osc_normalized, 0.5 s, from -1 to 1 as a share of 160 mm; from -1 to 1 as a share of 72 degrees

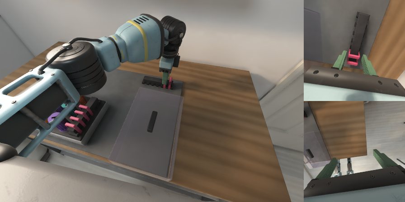R 411 -282 1083, 0 0 -100, 0 -100 0, 110. L 654 38 839, -1 0 -100, 100 -7 -1, 46. Base. Head 11 52. Camera 211 15 1227, 60 12 -79, 20 -98 0

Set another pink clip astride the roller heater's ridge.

[0.000, 0.000, 0.000, 0.000, 0.000, 0.000, -1.00, -0.003, -0.002, 0.006, -0.003, -0.004, 0.001, 0.98, 0.000, 0.000, 0.000, 0.000, 0.000]
